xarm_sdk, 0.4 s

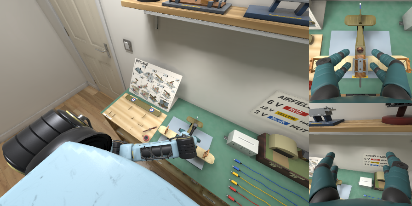R 444 -306 588, 94 18 -29, 17 -98 -5, 112, tips 19 -66 131, 19 66 131, -19 66 131, -19 -66 131. L 403 2 133, 57 -1 -82, -2 -100 0, 49, tips 19 33 131, 19 -32 131, -19 -31 131, -19 31 131. Base. Head 33 52. Camera 115 39 729, 52 34 -79, 54 -84 0
right.set_servo_cartesian([443.7, -306.4, 588.0, -169.8, -72.7, 0.2])
right.set_gripper_position(850)
right.move_thumb(18.6, -65.9, 131.2)
right.move_index(18.6, 65.7, 131.2)
right.move_middle(-18.6, 65.7, 131.2)
right.move_ring(-18.6, -65.7, 131.2)
left.set_servo_cartesian([402.9, 2.5, 132.5, -179.9, -34.9, -1.3])
left.set_gripper_position(371)
left.move_thumb(18.6, 32.6, 130.8)
left.move_index(18.6, -32.4, 131.0)
left.move_middle(-18.6, -31.5, 130.6)
left.move_ring(-18.6, 31.2, 130.6)
base.move(0.0, 0.0, 0.0)
head.move(33.0, 52.0)

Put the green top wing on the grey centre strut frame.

right.set_servo_cartesian([443.6, -306.3, 588.1, -170.0, -72.8, 0.4])
left.set_servo_cartesian([403.1, 3.1, 143.5, -179.9, -34.8, -1.3])
left.set_gripper_position(375)
left.move_thumb(18.6, 32.8, 130.8)
left.move_index(18.6, -32.8, 131.0)
left.move_middle(-18.6, -32.3, 130.7)
left.move_ring(-18.6, 32.2, 130.7)
